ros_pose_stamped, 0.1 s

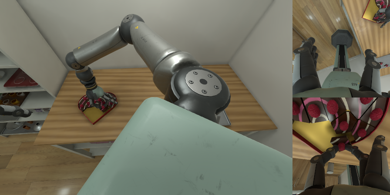R 515 -246 856, -21 14 -97, -56 -83 0, 14, tips 0 -15 145, 23 90 139, 0 17 147, -23 89 140. L 408 48 1225, 0 0 -100, 0 -100 0, 126, tips 0 76 145, 23 -74 147, 0 -74 147, -23 -74 147. Base. Head -60 54. Camera 91 -64 1464, 29 -50 -81, -87 -50 0
right_pose: {position: {x: 0.5148, y: -0.2457, z: 0.8558}, orientation: {x: -0.948, y: 0.293, z: 0.120, w: 0.035}}
right_gripper: {position: 0.0142}
right_thumb: {thumb_x: 0.0000, thumb_y: -0.0152, thumb_z: 0.1449}
right_index: {index_x: 0.0230, index_y: 0.0902, index_z: 0.1392}
right_middle: {middle_x: 0.0000, middle_y: 0.0167, middle_z: 0.1467}
right_ring: {ring_x: -0.0230, ring_y: 0.0887, ring_z: 0.1402}
left_pose: {position: {x: 0.4081, y: 0.0480, z: 1.2253}, orientation: {x: -1.000, y: 0.000, z: 0.002, w: 0.001}}
left_gripper: {position: 0.1261}
left_thumb: {thumb_x: 0.0000, thumb_y: 0.0757, thumb_z: 0.1449}
left_index: {index_x: 0.0230, index_y: -0.0740, index_z: 0.1466}
left_middle: {middle_x: 0.0000, middle_y: -0.0740, middle_z: 0.1466}
left_ring: {ring_x: -0.0230, ring_y: -0.0740, ring_z: 0.1466}
base: {forward: 0.0000, left: 0.0000, turn_left: 0.000}
head: {pan: -1.050, tilt: 0.949}

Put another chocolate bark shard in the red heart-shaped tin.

right_pose: {position: {x: 0.5136, y: -0.2456, z: 0.8542}, orientation: {x: -0.950, y: 0.289, z: 0.118, w: 0.031}}
right_gripper: {position: 0.0000}
right_thumb: {thumb_x: 0.0000, thumb_y: -0.0103, thumb_z: 0.1430}
right_index: {index_x: 0.0230, index_y: 0.0935, index_z: 0.1366}
right_middle: {middle_x: 0.0000, middle_y: 0.0087, middle_z: 0.1437}
right_ring: {ring_x: -0.0230, ring_y: 0.0934, ring_z: 0.1363}
left_pose: {position: {x: 0.4081, y: 0.0481, z: 1.2253}, orientation: {x: -1.000, y: 0.000, z: 0.002, w: 0.000}}
base: {forward: -0.0001, left: 0.0000, turn_left: 0.000}
head: {pan: -1.047, tilt: 0.949}
